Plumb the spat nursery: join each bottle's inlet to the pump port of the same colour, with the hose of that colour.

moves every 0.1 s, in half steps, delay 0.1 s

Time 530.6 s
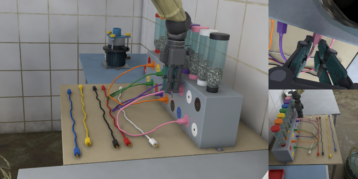C518 R540589526498600501525501403017e474457462

R523498506501500494500
hold
hold
R515500505
R508502503
R506502501
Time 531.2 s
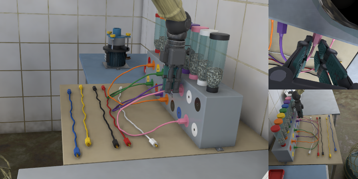C518 R540589526498600500525501403017e474456462

R504500503501500496513
R504500503
hold
hold
R496494499
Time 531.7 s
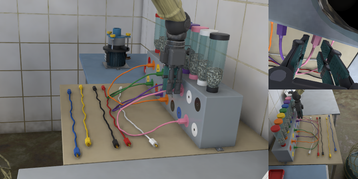C518 R541590526500600501525501403030e474455462

R490480498
R481466495e487474480
R458460485500506500500e479460468
R439464474500514500500e472450461
R433478463500524500500e472452463
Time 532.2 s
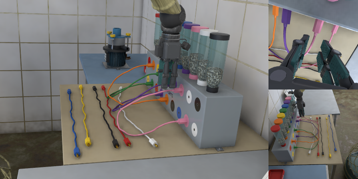C518 R536584524501600501523501403030e471449458

R436494457498534500500e475458469
R442508456498538500500e479466478
R446514457498536500500e483470483
R444518456498536500500e484474487
R442520458498536500500
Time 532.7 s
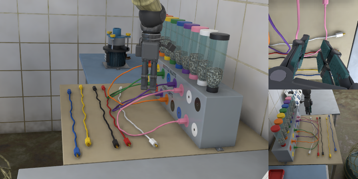C518 R518583512502600500491500400030e464438450

R444522458500538500500
R446522459500538500540
R444522458498536500500e491478505
R444522458498536500500e493480507
R446522457498536500500e495480517
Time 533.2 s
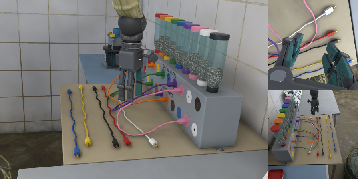C518 R503590500503600498457500410068e461431450

R444522456498536502500
R446522459498536502500
R446522459498538500500
R444524458498538500500e507484554
R446522461498536500500e508486560
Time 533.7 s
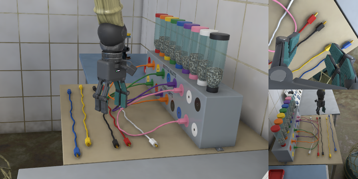C518 R488596488502600497428499430070e460426458

R455518466500530500500e510490573
R464516472498524500500e512494585
R466514474498522500500e513500593
R465514476498522500500e509506530
R467512476498520500500e498514427
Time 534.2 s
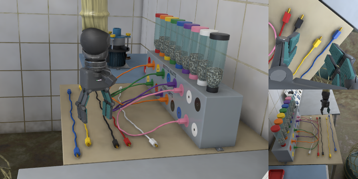C518 R478601480502600496414500449070e463423480

R466514472500522500500
R468516471500522498500
R466522474500526498500
R463530476500530500500
R473536481498520500500e491558409
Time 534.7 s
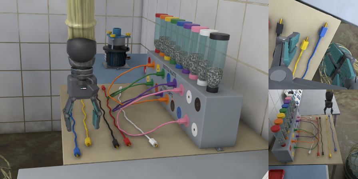C518 R468606473502600495404500472070e460430450

R486538490e495556432
R495524495500500500500
hold
hold
hold
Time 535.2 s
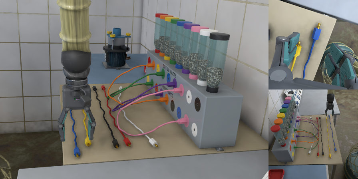C518 R465612470501600495403500477070e459440436

hold
R500504500500500500460
R500514500500500500460e495524469
R498522500500498500464e489542445
R496528499e487552441
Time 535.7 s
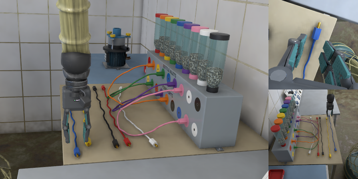C518 R465614470501600494403500477029e458443433

R498530500e487558445
R500530500e488550451
R500526500e491542466
R498514502e490528472
R500504502e488518474
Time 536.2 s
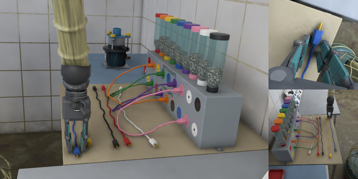C518 R465622470501600494403500476028e456456421

hold
hold
hold
R500500502500500500486
hold
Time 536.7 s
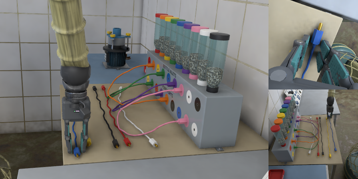C518 R465622470501600495403500476028e454458417

hold
hold
R500488502e488496484
R498468500e470492463
R507452507500494500500e472480473
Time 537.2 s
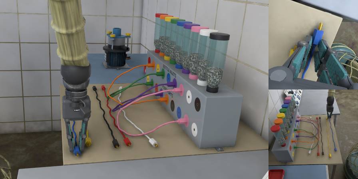C518 R465620470501600495403500476017e453458416

R524446524500482500500
R542450539500472500490
R549462547498464500500
R547472544498462500500
R545474538500462500500
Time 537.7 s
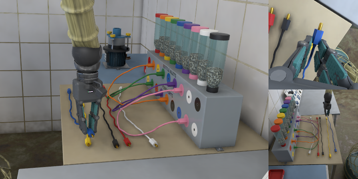C518 R474608478503600495411500455017e453448421

R541478533502462500500
R542480531502462500500e513482534
R540480531500462498500e510488528
R540480529502464498500e505490519
R540480527504464501500e502494511
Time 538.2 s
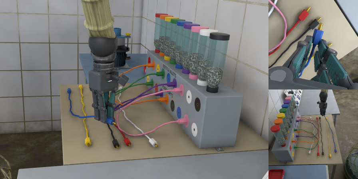C518 R485603487504600497433500426016e458441433

R541482523506462501500e499500496
R541482521510462500500e492510476
R541482519514466498500e485522457
R542480517518468499500e479534442
R540482515518468501500e478544436
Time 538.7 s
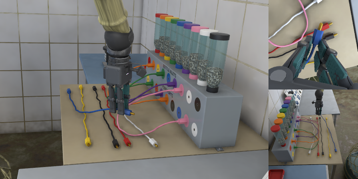C518 R497598493504600507461508408016e457443430

R542484515520466499500e477558431
R544484515523468498500
R544484513525470498500
R546484514525470498500
R549484512525470496500
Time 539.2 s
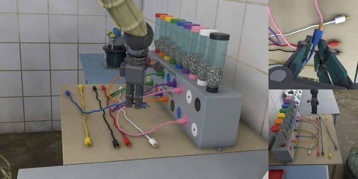C518 R509593497499596527489527404016e451457413

R553484511525472494500
R559484512528474492500
R564484515530476493500
R567492521529480495500e515564507
R568504531527484496500e523564520
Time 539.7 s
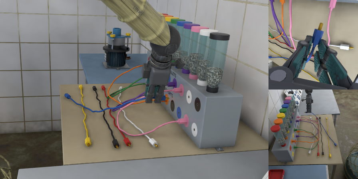C518 R525589500494587549514550414016e449473407

R549528547521490497500
R521560560
R497582568
R489588569
R492576560
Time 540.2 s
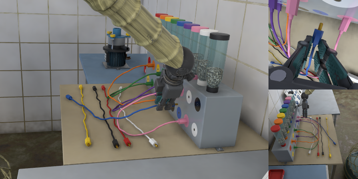C518 R533603514491580559519559422016e458487418

R497558546
R499536530
Re505514509
R497502504
hold
